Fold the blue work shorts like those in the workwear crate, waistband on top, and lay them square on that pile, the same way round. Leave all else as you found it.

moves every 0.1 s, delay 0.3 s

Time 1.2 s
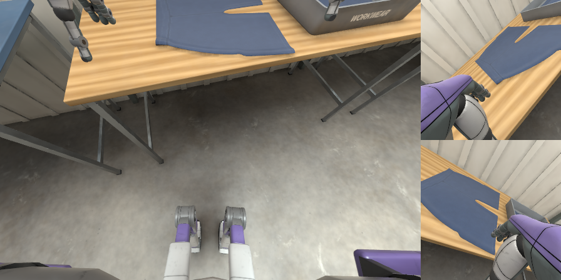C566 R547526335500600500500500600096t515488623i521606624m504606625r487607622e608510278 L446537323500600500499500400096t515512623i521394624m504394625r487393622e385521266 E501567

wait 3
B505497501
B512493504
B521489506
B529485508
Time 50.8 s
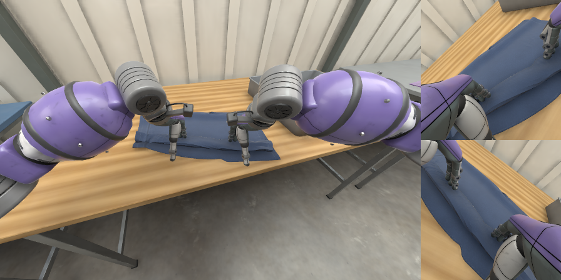C543 R522577323504599485478515596096t515488623i522606624m504606625r487607622e599537288 L476576327499599484492484402096t515512623i521395625m504394625r487393622e412548274 E491543

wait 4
R500501500 L500501500
hold
R500501500 L500501500
R500501500 L500501500
hold
R500501500 L500501499
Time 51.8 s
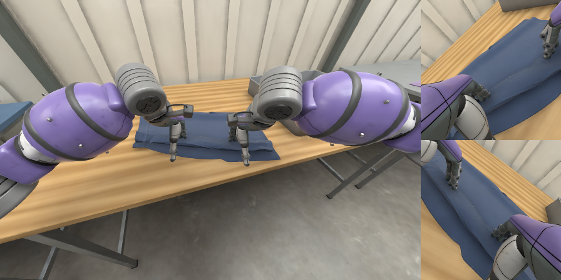C543 R522577323504599486478515596096t515488623i522606624m504606625r487607622e599537288 L476577327499599484492484402096t515512623i521395625m504394625r487393622e412549274 E491543

R500501500 L500501499
hold
R500501500 L500501500
L500501500
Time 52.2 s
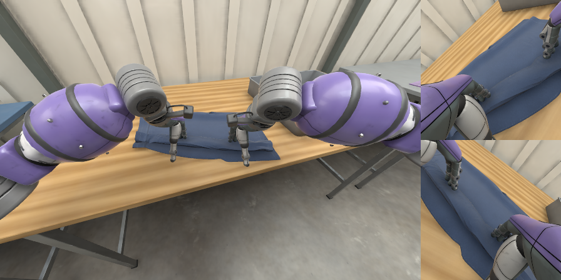C543 R522577323503599486478515596096t515488623i522606624m504606625r487607622e599537288 L476577327499599484492484402096t515512623i521395625m504394625r487393622e412549274 E491543

R500501499 L500501500
R500501499 L500501500
L500501500
hold
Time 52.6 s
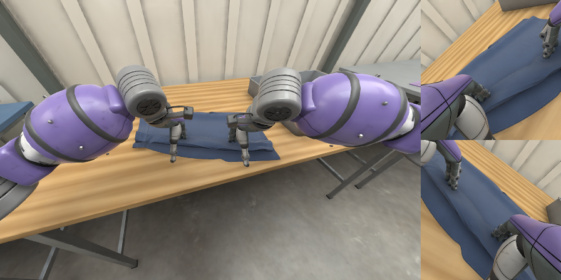C543 R522577323503599486478515596096t515488623i522606624m504606625r487607622e599537288 L476578327499599484492484402096t515512623i521395625m504394625r487393622e412549274 E491543

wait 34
R500501500 L500501500
hold
R500501500
R500501500 L500501500
hold
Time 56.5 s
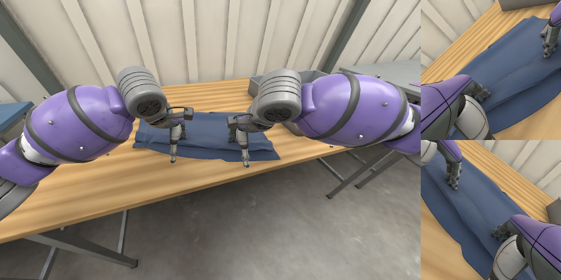C543 R522578323504599486478515596096t515488623i522606624m504606625r487607622e599537288 L476578327499599484492484402096t515512623i521395625m504394625r487393622e412549274 E491543

R500501500 L500501500
R500501500 L500501500
hold
R500501500 L500501500
Lm501500500
R500501500m501500500
hold
L500501500
R500501499 L500501498
R500501496 L500501496
R500500494m500499500 L499500494
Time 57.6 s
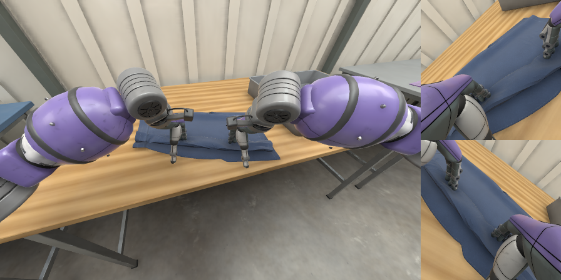C543 R522578323503599486478515597096t515488623i522606624m504607625r487607622e599537288 L476578327499599485492485401096t515512623i521395625m504394625r487393622e412550274 E491543

R499500493 L499500493
R499500493m500498500 L500500493
R499500493 L500500493m499501500
R500500493 L499500493m499502501
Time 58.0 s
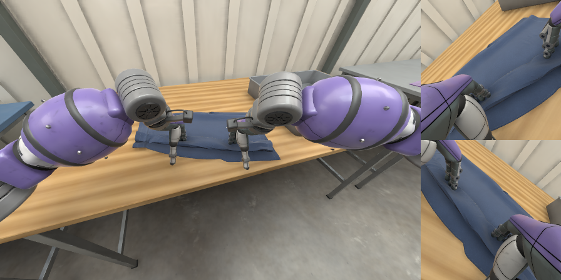C543 R522578321503599486478515597096t515488623i522606624m504607625r487607622e599538288 L475578325499599485492485401096t515512623i521395624m505393625r487393622e411550273 E491543

R500500493 L499500493
R500500493 L499500493
R499500493i499500500 L500500493
R499500493 L500500493
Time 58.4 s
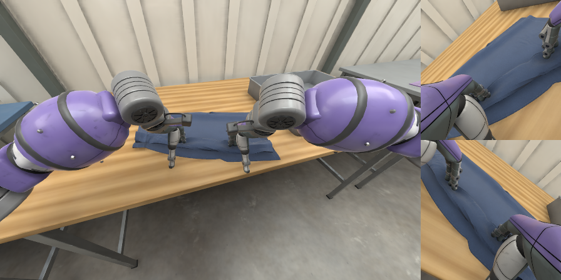C543 R522578318503599486478515597096t515488623i522606624m504607625r487607622e600538287 L475578322499599485492485401096t515512623i521395624m504393625r487393622e410550272 E491543

R499500493 L500501493m500501500
R500500493 L499501493
R499500493i500499501 L499501493
R499500494 L500500494
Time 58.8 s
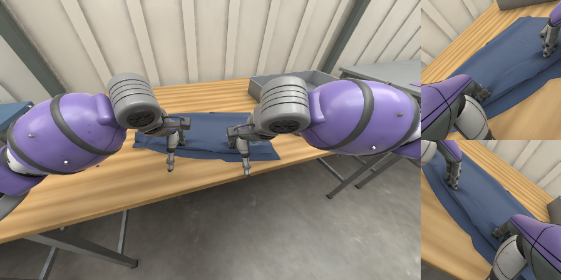C543 R522578316503599486478515597096t515488623i521607624m504606625r487607622e600538287 L475578319499599485492485401096t515512623i521395624m504394626r487393622e409551271 E491543

Ri501499501 L500500497
Lm501501499
Lm500500499
Ri500501500m499499501 Lm500499500
